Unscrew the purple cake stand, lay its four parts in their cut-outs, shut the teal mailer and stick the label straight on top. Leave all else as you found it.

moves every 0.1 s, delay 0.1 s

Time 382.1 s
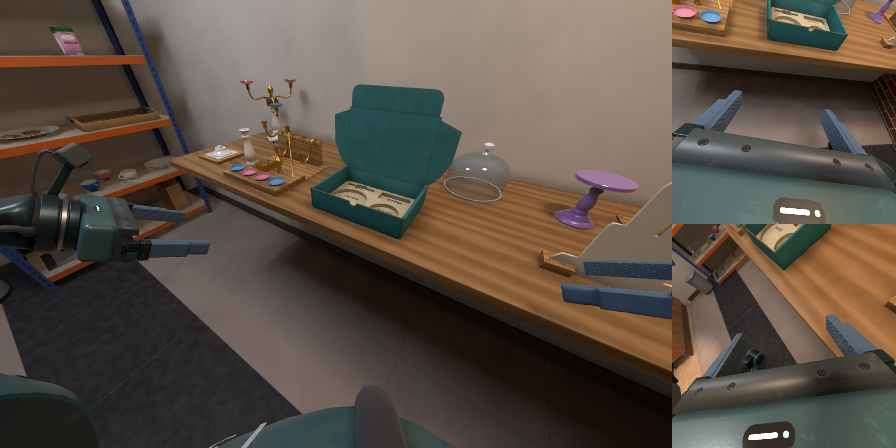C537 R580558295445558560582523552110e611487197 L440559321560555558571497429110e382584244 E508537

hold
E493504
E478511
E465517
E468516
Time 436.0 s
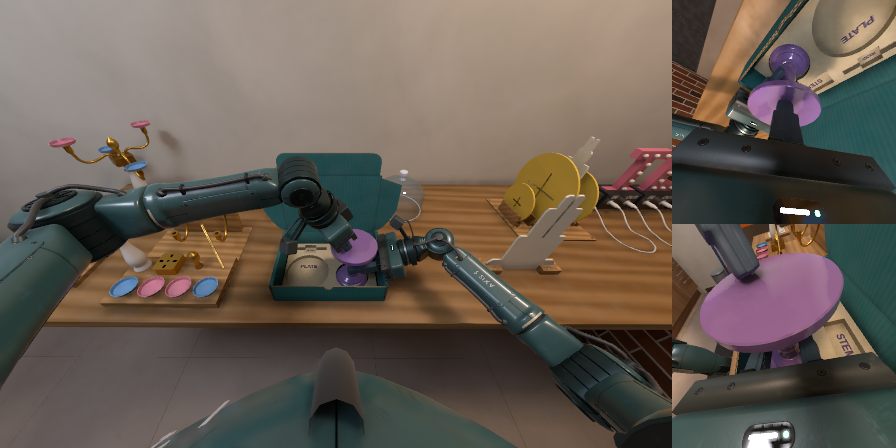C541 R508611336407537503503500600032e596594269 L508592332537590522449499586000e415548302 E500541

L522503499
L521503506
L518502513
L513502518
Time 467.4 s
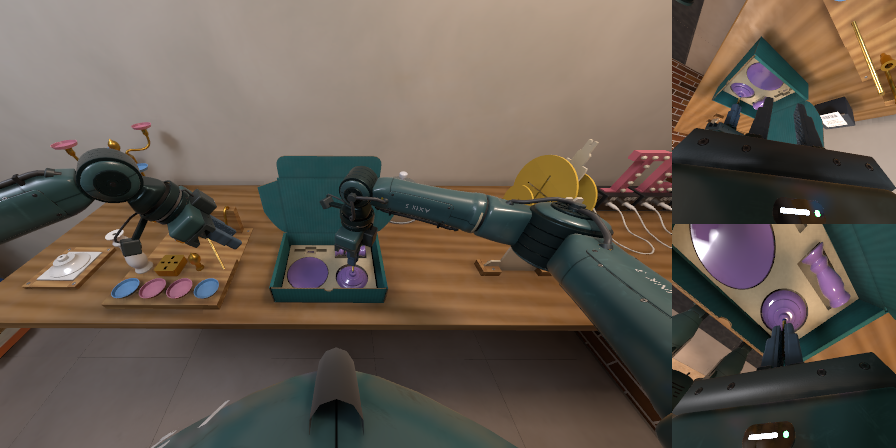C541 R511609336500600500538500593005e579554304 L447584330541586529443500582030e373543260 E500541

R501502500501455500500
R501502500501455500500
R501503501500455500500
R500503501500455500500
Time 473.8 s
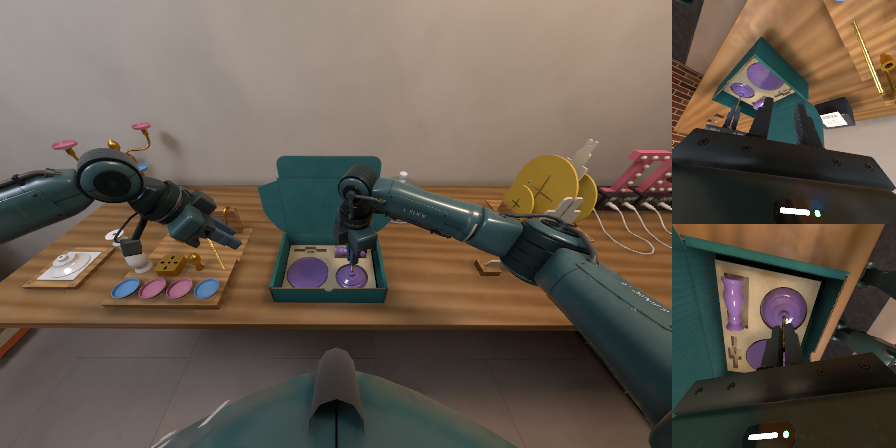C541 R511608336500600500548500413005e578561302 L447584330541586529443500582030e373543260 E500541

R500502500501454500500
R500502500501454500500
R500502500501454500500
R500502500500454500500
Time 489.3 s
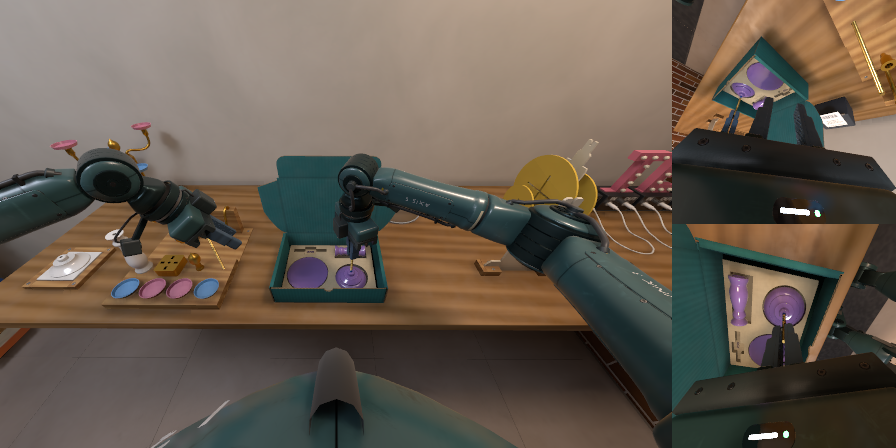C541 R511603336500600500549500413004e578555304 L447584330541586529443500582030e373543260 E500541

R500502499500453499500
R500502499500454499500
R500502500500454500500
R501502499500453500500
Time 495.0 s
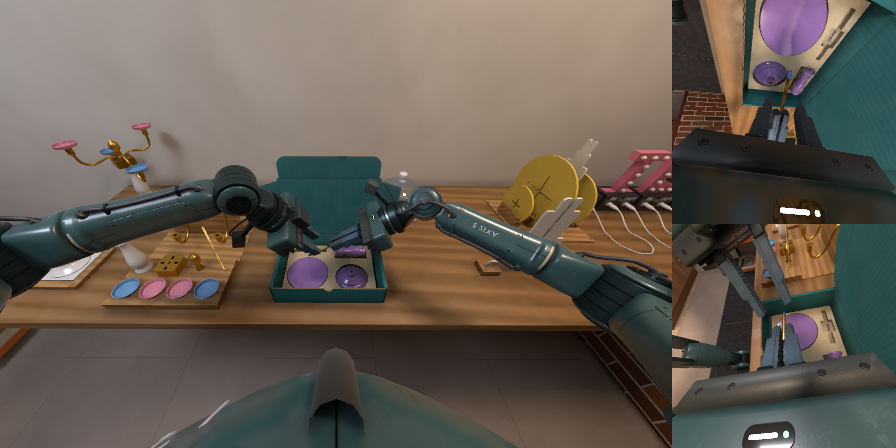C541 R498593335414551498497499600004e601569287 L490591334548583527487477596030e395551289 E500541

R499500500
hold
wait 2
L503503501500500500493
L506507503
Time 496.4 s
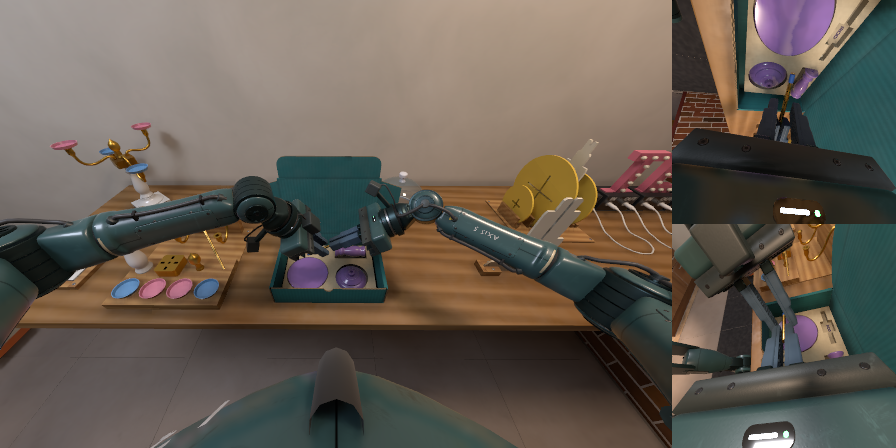C541 R498593335413550499499500600004e602570286 L494597336548583527487477596018e399554291 E500541

hold
hold
L500500500500500500496
hold
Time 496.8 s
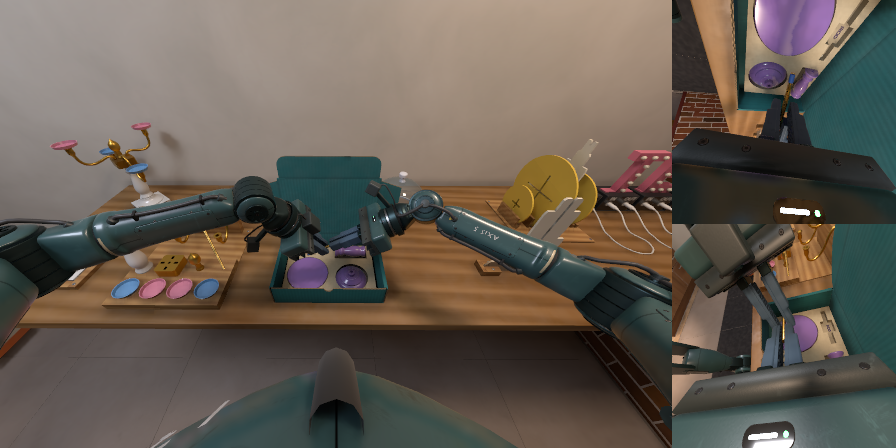C541 R498593335413550499499500600004e602570286 L494597336548583527487477596007e399554291 E500541

L500500500500500500497
hold
hold
L500500500500500500504
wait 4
R500500500500500500512
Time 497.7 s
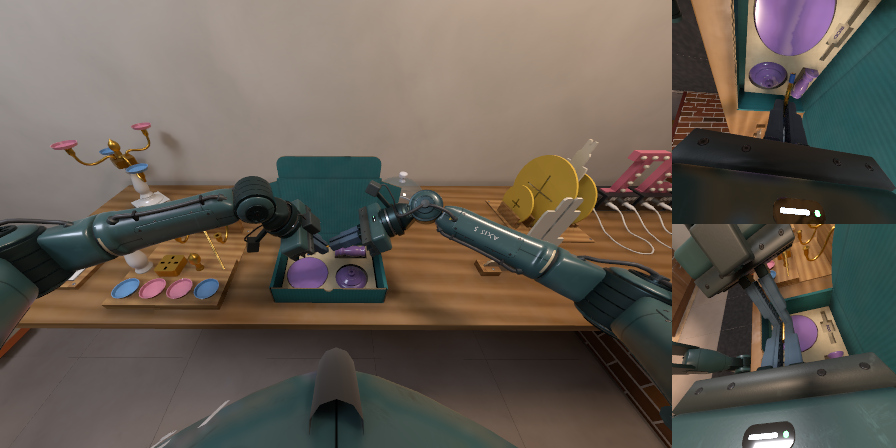C541 R498593335413550499499500600004e602570286 L494597336548583527487477596005e399554291 E500541

hold
hold
hold
R504498500
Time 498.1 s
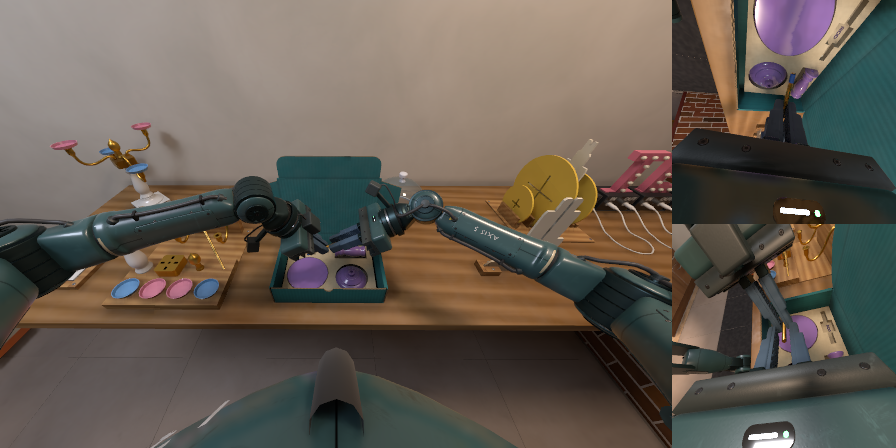C541 R498593335413550499499500600016e602570286 L494597336548583527487477596005e399554291 E500541

R512493500
R518490500
R521488501500500499500
R522488501500501498500
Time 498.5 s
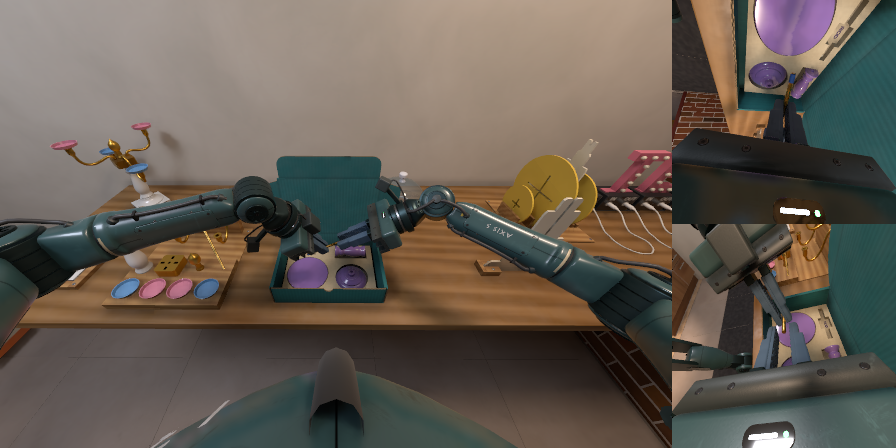C541 R503590335413550499499500600016e605568285 L494597336548583527487477596005e399554291 E500541

R524489502500501497500
R529489503499502493510 L499501502500500502500
R535488506499504489500 L496504506500499505500
R541487507499506486500 L493507510501499509500
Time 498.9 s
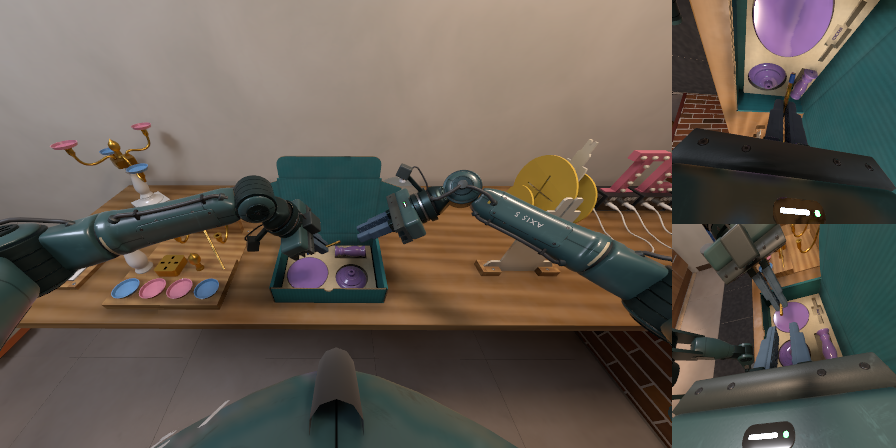C541 R515585337418557502502501600021e611563282 L494598337546584527487476596005e399554292 E500541

R546486507498507484500 L489511515503499513500
R547487510498506484500 L487513518503499515500
R546488515499504483500 L487514520503499516500
R539492520499502484500 L486514521503499517500
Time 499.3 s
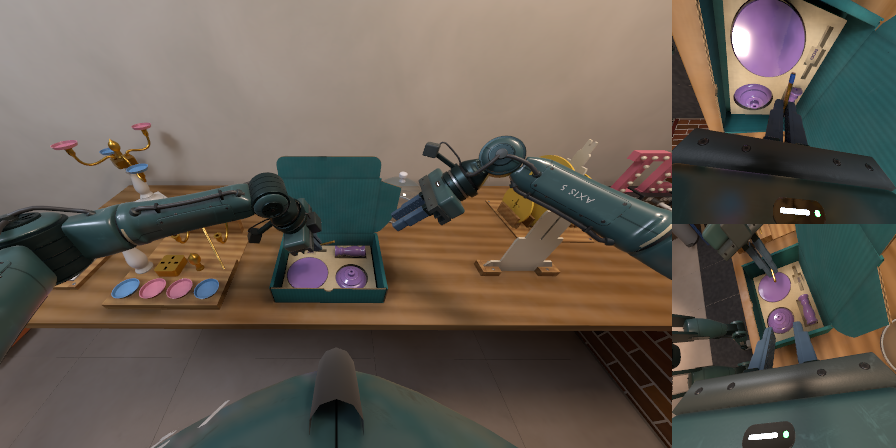C541 R535579341434575507512501599026e617553279 L489603344529591530491471595005e404552295 E500541

R529498525499499486500 L486514520503499517500
R519503528499496488500 L487514519503499516500
R512505529499495490500 L489515517503499513500
R508507528499495491500 L492517514502500508500
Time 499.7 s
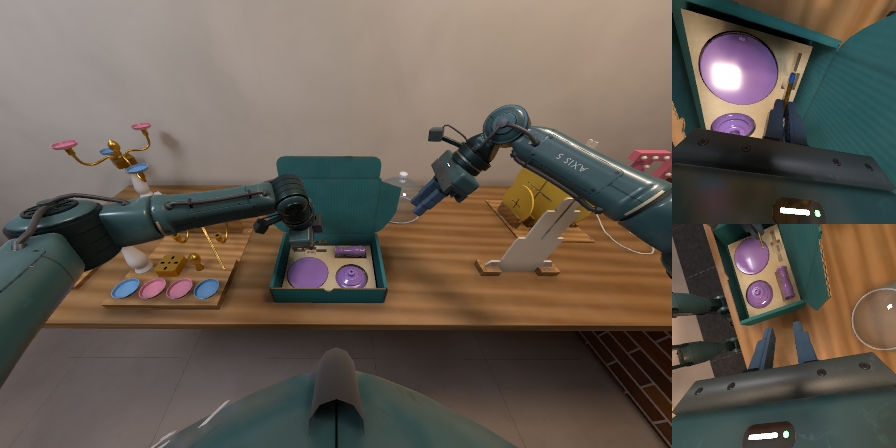C541 R547578352450586505509500600026e613547285 L483609352505594534498466594005e412551300 E500541

R506507528500495492500 L496519510501500504500
R505506526500495493500 L499518508
R504506522500496494500 L501516506e506503502
R503504515500497496500 L500511504e503502501
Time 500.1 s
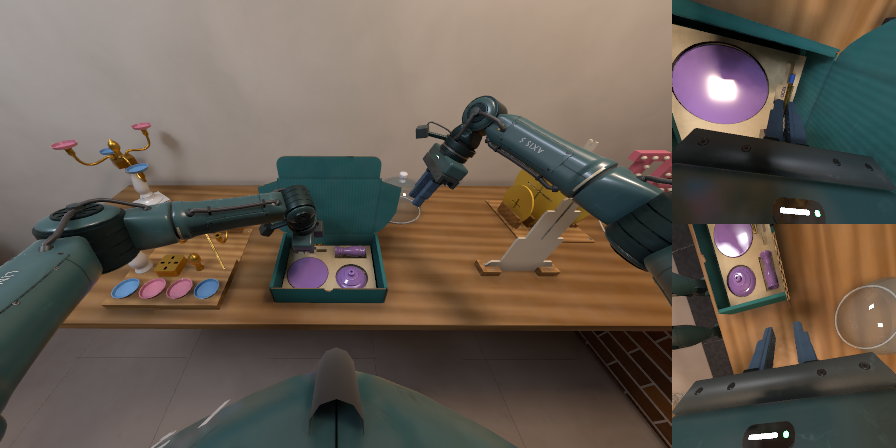C541 R550581364460592500501500600026e602544295 L481617357500593536500464593005e416553301 E500541

L500505502
hold
R501500500
hold
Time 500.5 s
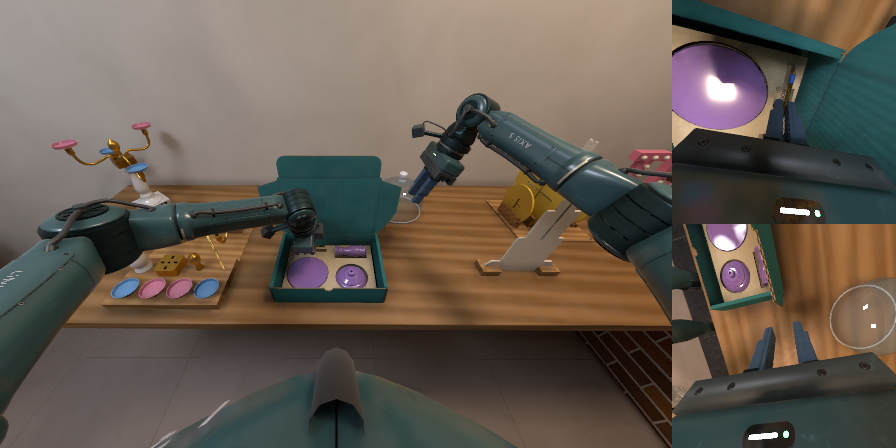C541 R550582367462593499499501600026e597543298 L481619358500593536500464593005e417554302 E500541

hold
hold
L500504501
L499509503
L499511503
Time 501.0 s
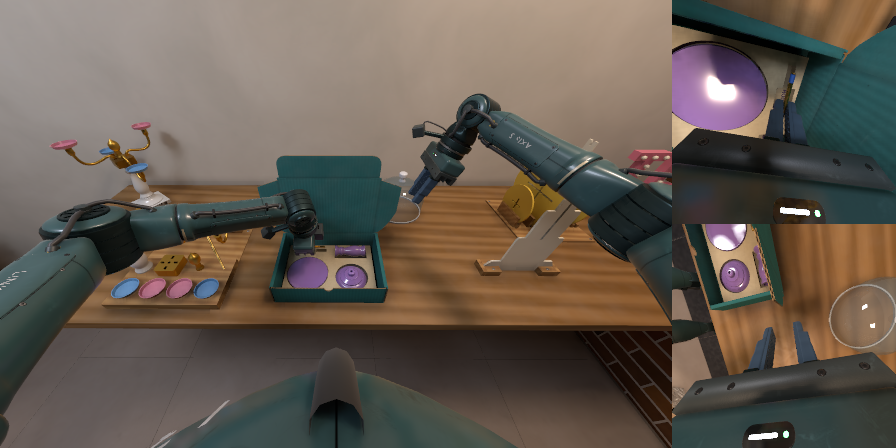C541 R551582367462593499499500600026e597543298 L482620358500593536500464593005e417554301 E500541

L500509503
L501507503
L500506503
L499505502
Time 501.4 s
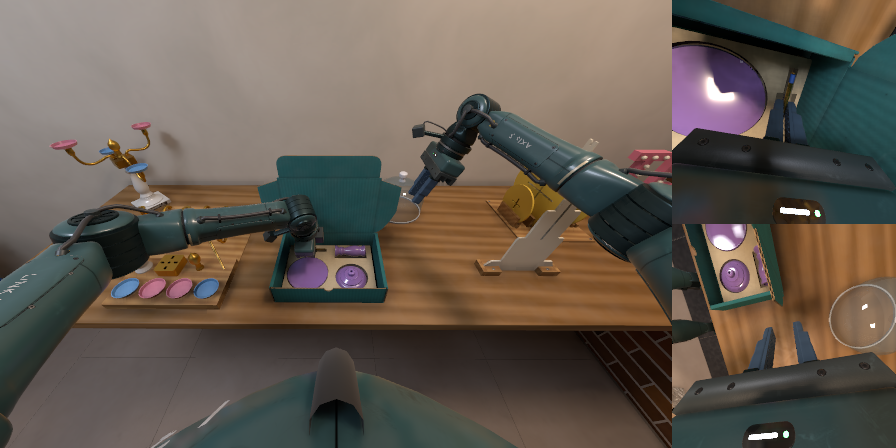C541 R551582367462593499499500600026e597543298 L481624359500593536500464593005e419556301 E500541

L500504502500500500510
L500502502500500500505
hold
hold
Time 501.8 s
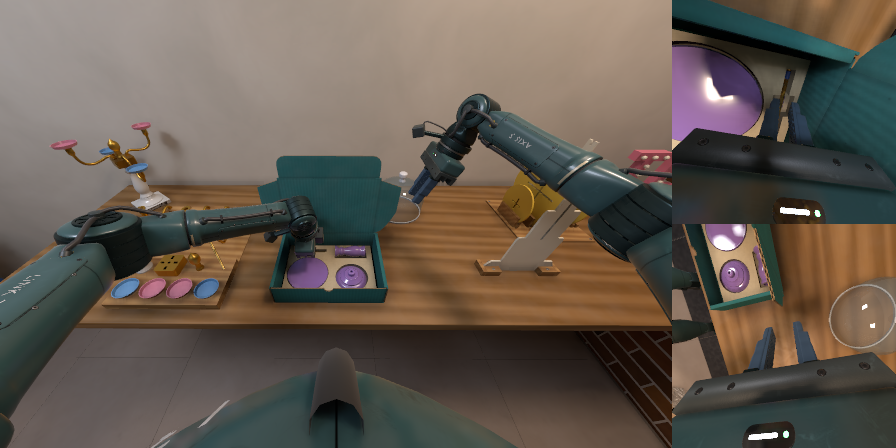C541 R551582367462593499499500600026e597543298 L481625360500593536500464593010e419557301 E500541

hold
hold
hold
L500500501
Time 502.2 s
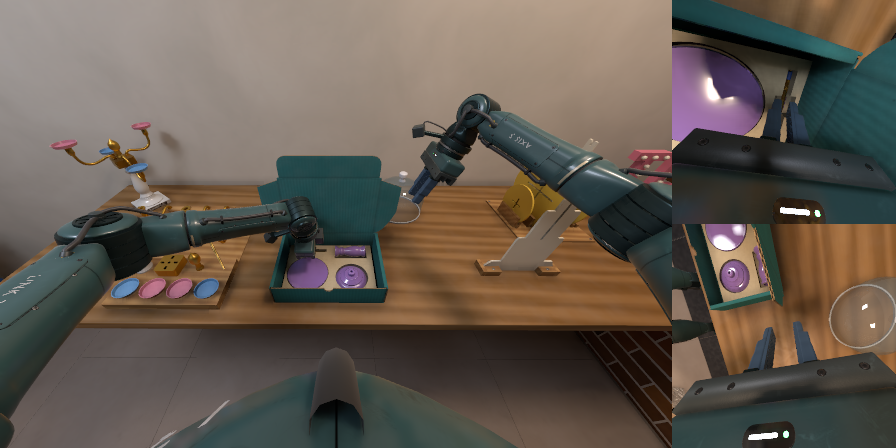C541 R551582367462593499499500600026e597543298 L481625360500593536500464593009e419557301 E500541

hold
hold
hold
hold
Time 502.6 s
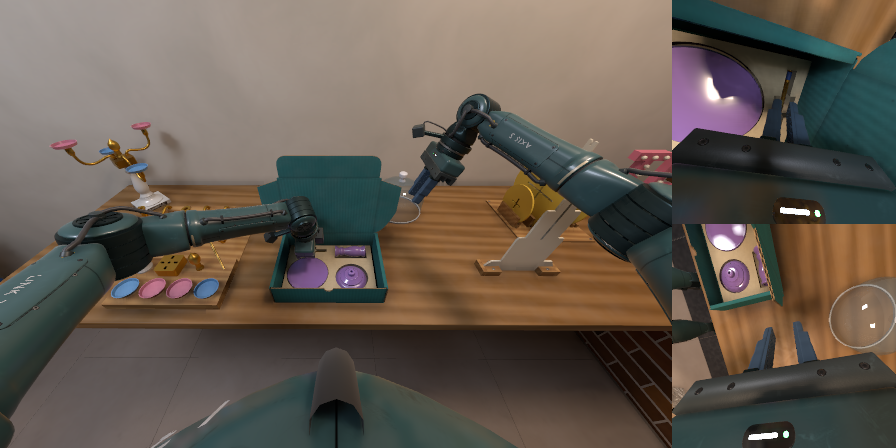C541 R551582367462593499499500600026e597543298 L481626360500593536500464593009e419557301 E500541

hold
hold
L500493499
L500486498
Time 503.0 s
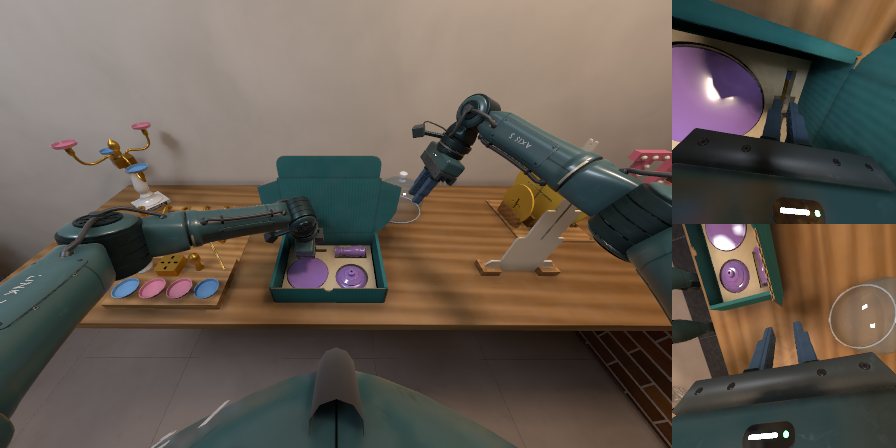C541 R551582367462593499499500600026e597543298 L481625360500593536500464593009e419557301 E500541

L500480496
L499477493
L495475492
L491474491500500500517
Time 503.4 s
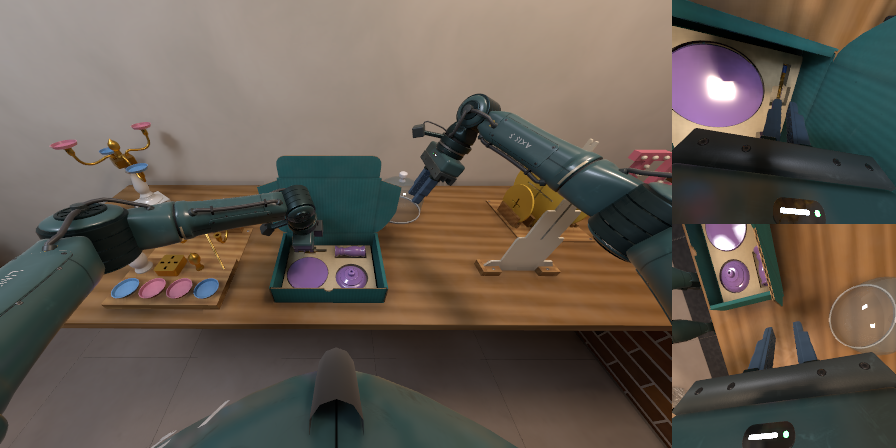C541 R551582367462593499499500600026e597543298 L481616358500593536500464593009e417553301 E500541

L483471491e479481494
L475468491e475480491
L470465492499500500500
L468464492498500499500
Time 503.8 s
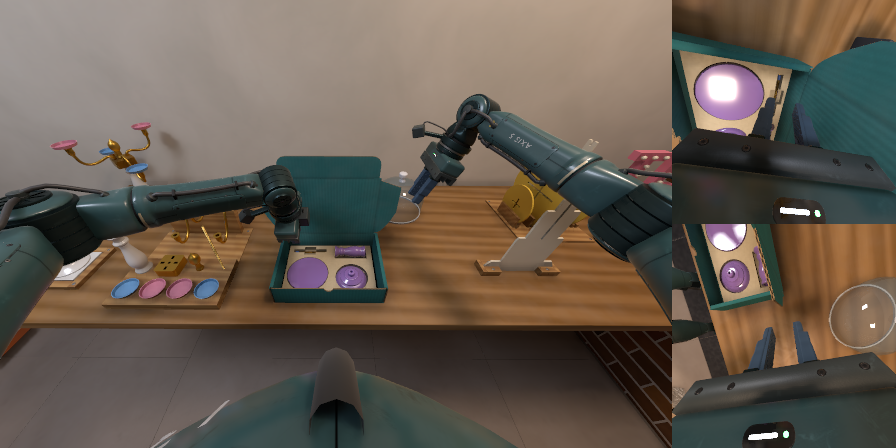C541 R551582367462593499499500600026e597543298 L472603354500593536500464593026e408546299 E500541

L467466494496501496500
L467470497493502493500
L471479501490502490500
L477487505488502488500
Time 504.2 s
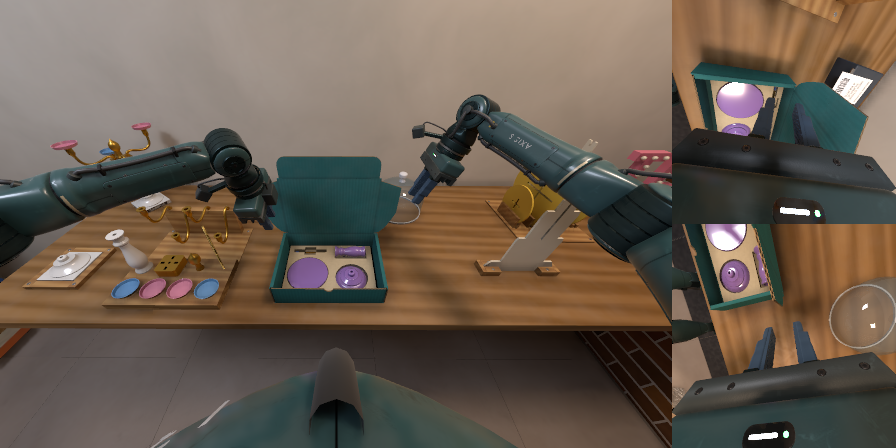C541 R551582367462593499499500600026e598543298 L458588352508596528499472596026e396540291 E500541

L480491506488502488500
L480491506488502488500
L480491507488503488500
L481492509489502489500
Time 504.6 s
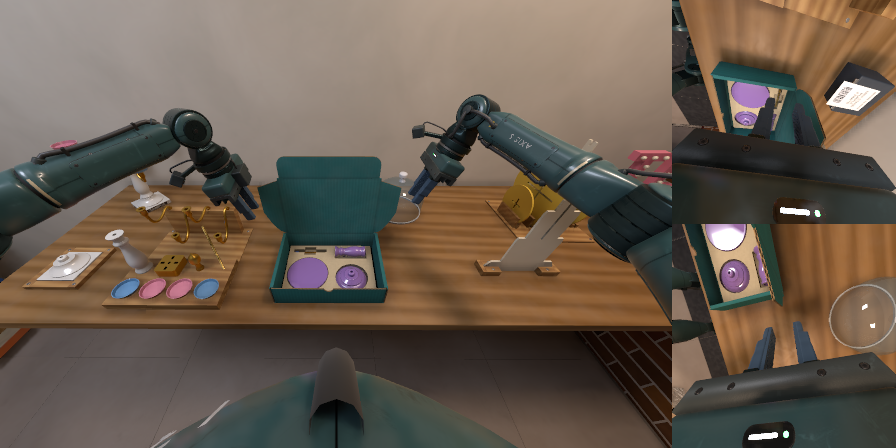C541 R551582367462593499499500600026e598543298 L449584354527596510498490600026e392541288 E500541

L486495517493501492500
L491498524496501496500
R500500500 L495500523
L496501519500500500500
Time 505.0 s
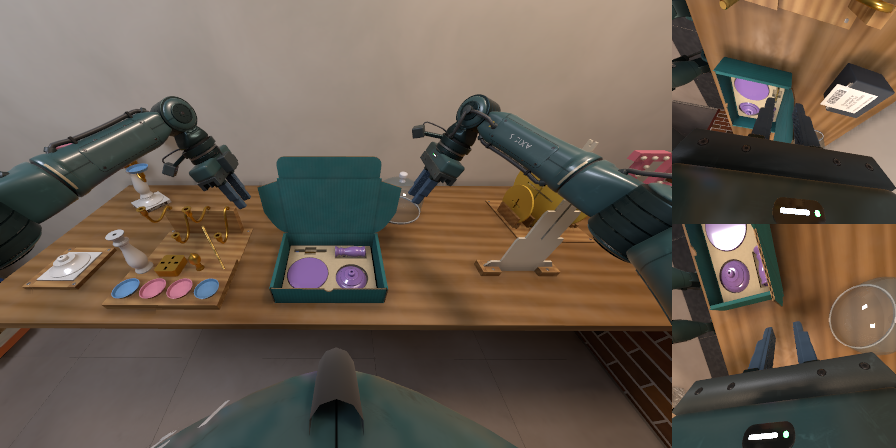C541 R551582367462593499499500600026e598543298 L443582362537593499500501600026e396541292 E500541

L498501511
L499500504
hold
hold
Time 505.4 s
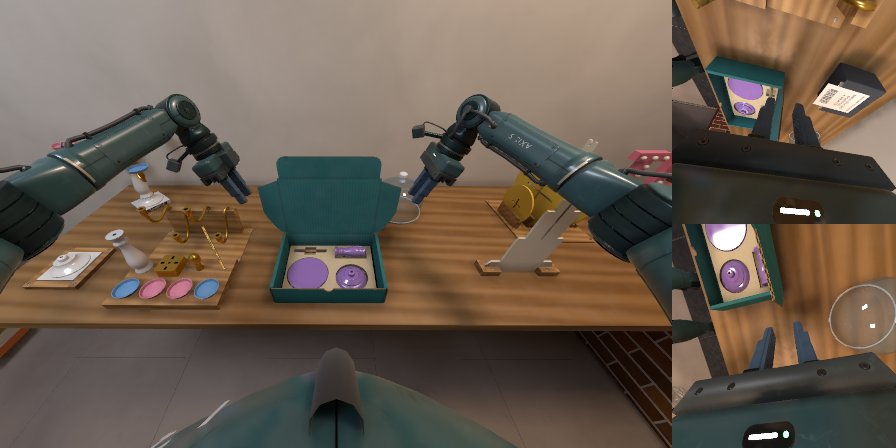C541 R551582367462593499499500600026e598543298 L442582366537593500500500600026e401541295 E500541

hold
hold
hold
hold
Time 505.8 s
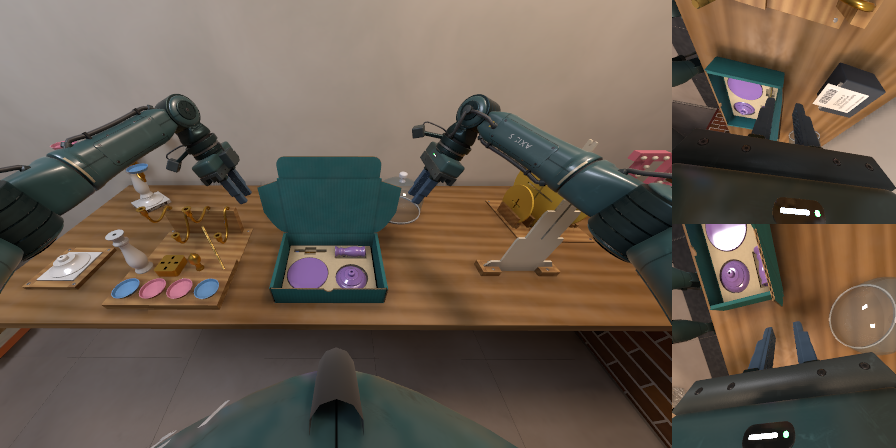C541 R551582367462593499499500600026e598543298 L442582366537593500500500600026e401541295 E500541

hold
hold
hold
hold
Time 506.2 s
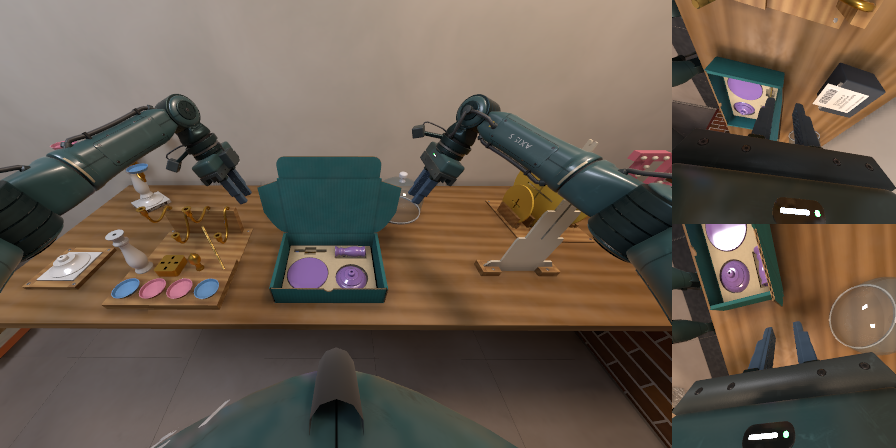C541 R551582367462593499499500600026e598543298 L442582366537593500500500600026e401541295 E500541

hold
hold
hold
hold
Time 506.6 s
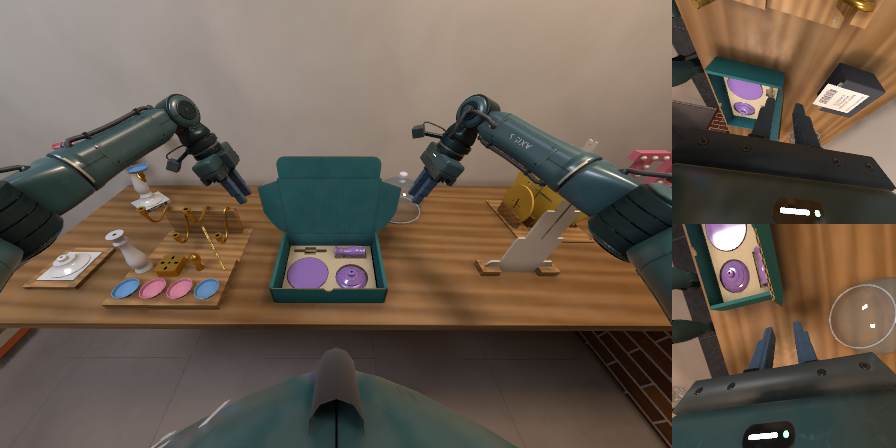C541 R550582367462593499499500600026e598543298 L442582366537593500500500600026e401541295 E500541

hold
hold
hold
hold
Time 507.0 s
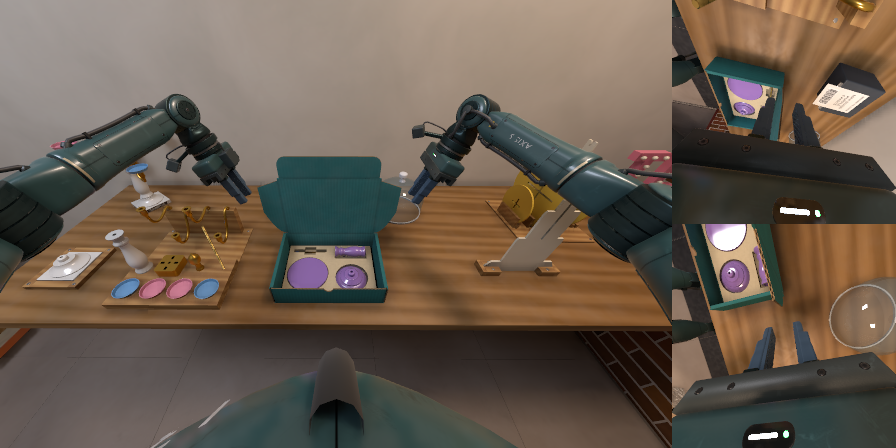C541 R550582367462593499499500600026e598543298 L442582366537593500500500600026e401541295 E500541

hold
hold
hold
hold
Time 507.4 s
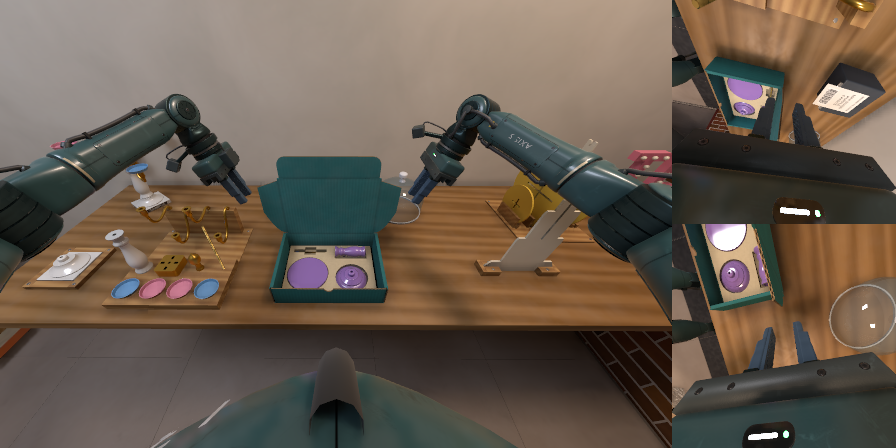C541 R551582367462593499499500600026e598543298 L442582366537593500500500600026e401541295 E500541

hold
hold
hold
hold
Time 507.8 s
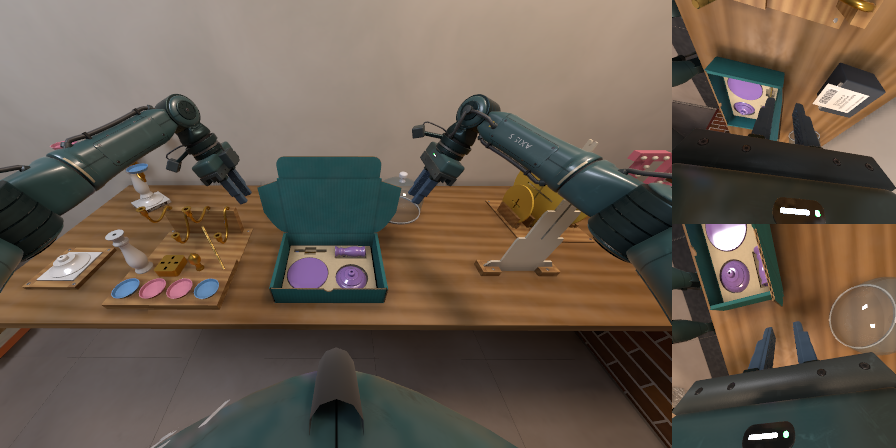C541 R551582367462593499499500600026e598543298 L442582366537593500500500600026e401541295 E500541

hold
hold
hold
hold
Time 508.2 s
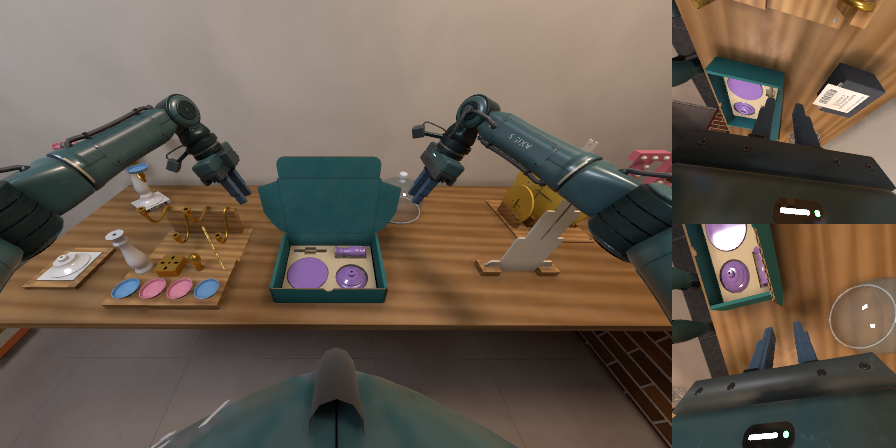C541 R551582367462593499499500600026e598543298 L442582366537593500500500600026e401541295 E500541

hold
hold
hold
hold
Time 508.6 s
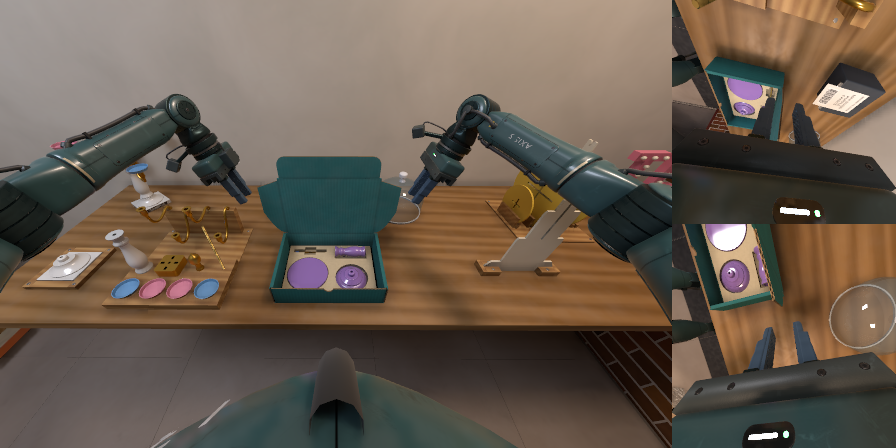C541 R551582367462593499499500600026e598543298 L442582366537593500500500600026e401541295 E500541

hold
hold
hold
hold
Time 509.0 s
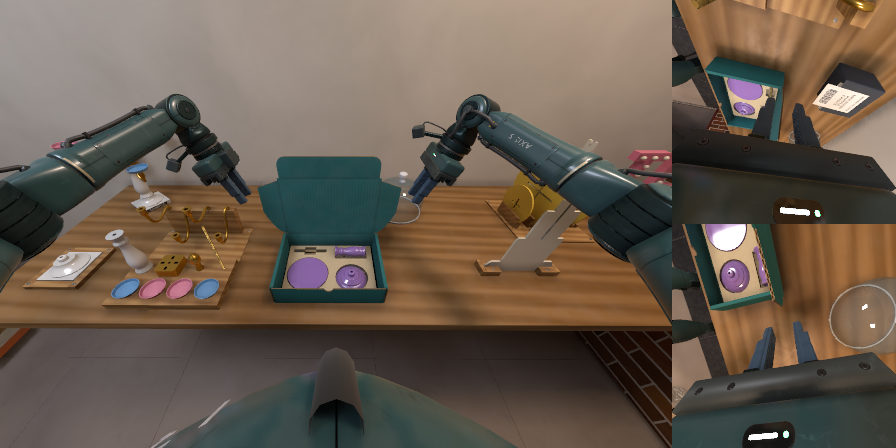C541 R551582367462593499499500600026e598543298 L442582366537593500500500600026e401541295 E500541

R494500501 L505500500
R489499501500500500496 L511500500500500500496e503495503
R486499501e495496503 L514500500e504495502
R485499500500499500496 L515499500500500500496e505499503
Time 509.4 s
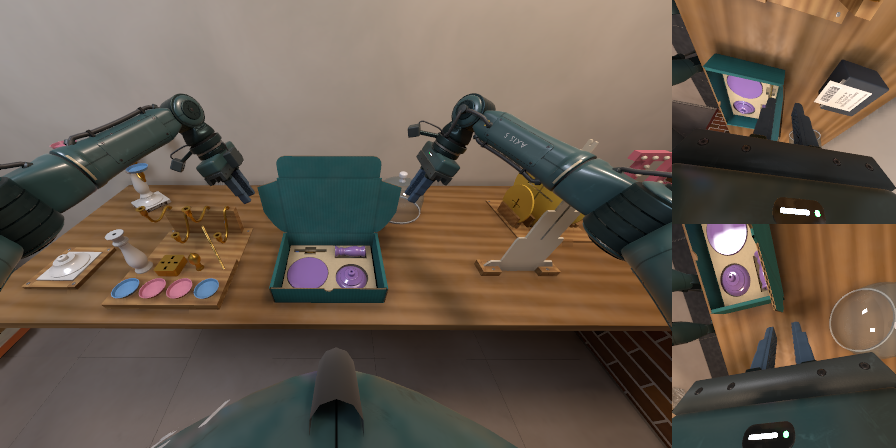C541 R547581367462593499499500600022e596543298 L445582366537593500500500600022e402540295 E500541

R484500500 L516499500500500500496
R484501500500500500500 L516500500
R486500500 L514500500
R487500500 L512500500
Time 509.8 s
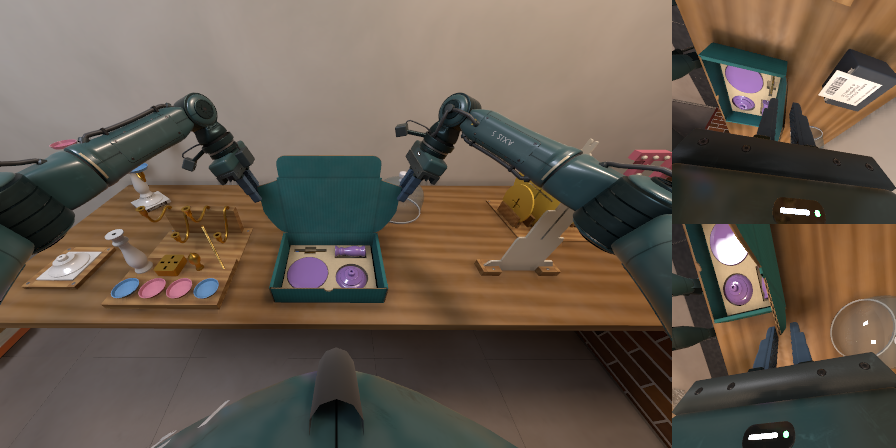C541 R540581367462593499499500600018e593542300 L452582366537593500500500600018e404539297 E500541

R493500500 L507500500
R498500500
hold
R500500500500500500496 L500500500500500500496
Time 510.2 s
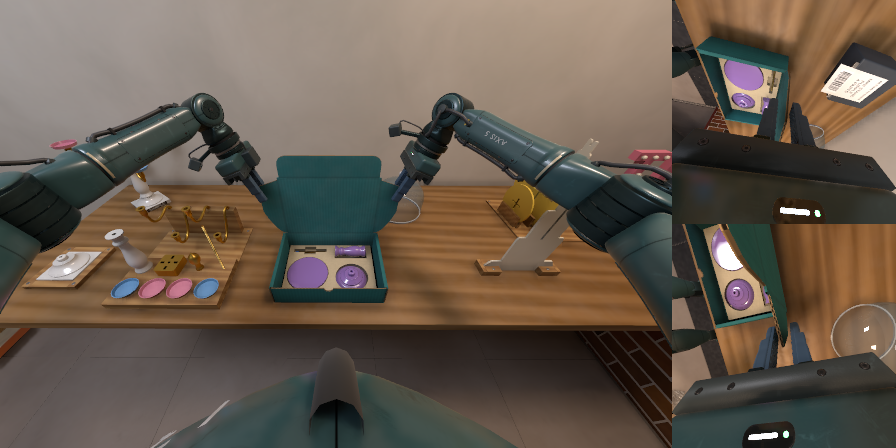C541 R538581367462593499499500600018e592542301 L455582366537593500500500600018e405540298 E500541

hold
L500500500500500500496
R500500500500500500496
L500500500500500500497
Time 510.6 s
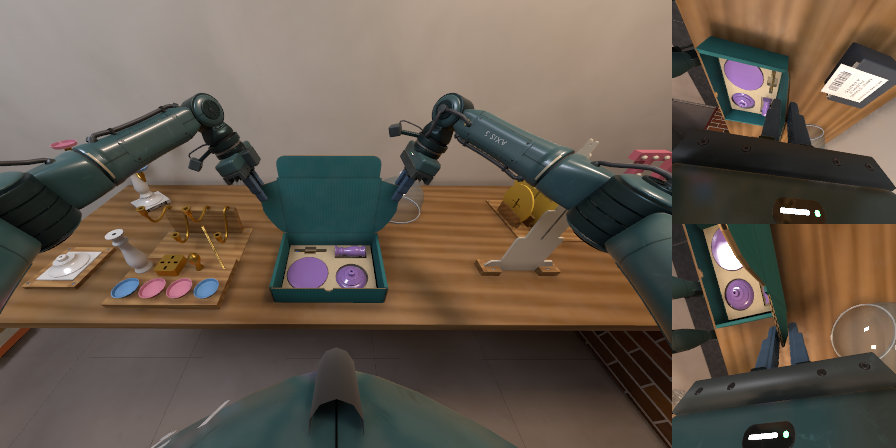C541 R538581367462593499499500600011e592542301 L455582366537593500500500600011e405540298 E500541

R500500500500500500497
hold
hold
hold
